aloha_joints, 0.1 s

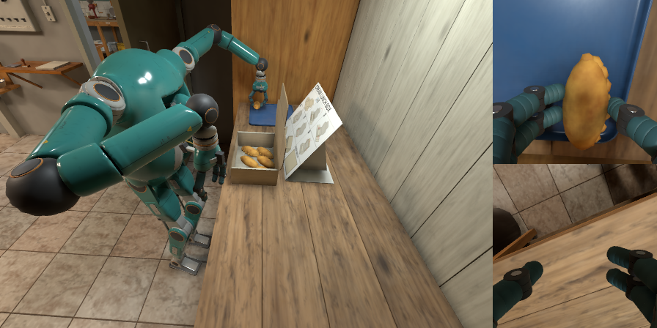R joints 58 80 -38 126 96 -99 -21, 348 -288 155, 0 0 -100, 17 99 0, 58, tips 0 -38 145, 12 37 147, -12 37 147. L joints 46 105 -68 92 105 -62 11, 322 593 33, -2 1 -100, -97 -23 2, 36, tips 0 37 145, 12 -16 146, -12 -17 146. Torso joints 487. Base. Camera 542 -701 599, -17 76 -62, 97 23 2
[0.804, 1.826, -1.187, 1.612, 1.841, -1.082, 0.200, 0.29, 0.000, 0.037, 0.145, 0.012, -0.016, 0.146, -0.012, -0.017, 0.146, 1.017, 1.401, -0.655, 2.201, 1.669, -1.719, -0.369, 0.46, 0.000, -0.038, 0.145, 0.012, 0.037, 0.147, -0.012, 0.037, 0.147, 0.487, 0.000, 0.000, 0.000]

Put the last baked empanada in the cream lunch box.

[0.839, 1.875, -1.145, 1.669, 1.853, -1.148, 0.176, 0.17, 0.000, 0.031, 0.144, 0.012, -0.011, 0.145, -0.012, -0.013, 0.145, 1.016, 1.401, -0.655, 2.201, 1.668, -1.718, -0.370, 0.47, 0.000, -0.038, 0.146, 0.012, 0.037, 0.147, -0.012, 0.038, 0.147, 0.487, 0.000, 0.000, 0.000]
